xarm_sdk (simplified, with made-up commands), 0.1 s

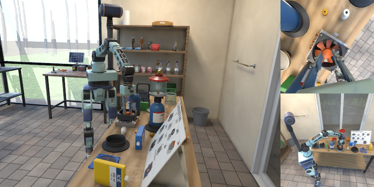R 678 90 95, 1 -1 -100, 28 -96 1, 37. Base. Camera 1916 -292 573, -90 35 -26, 35 94 3
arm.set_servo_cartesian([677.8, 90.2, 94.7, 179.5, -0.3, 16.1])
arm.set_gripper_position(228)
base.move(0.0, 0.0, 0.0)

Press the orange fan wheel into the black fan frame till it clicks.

arm.set_servo_cartesian([677.7, 90.1, 93.7, 179.7, -0.2, 16.1])
arm.set_gripper_position(310)
base.move(0.0, -0.1, 0.0)
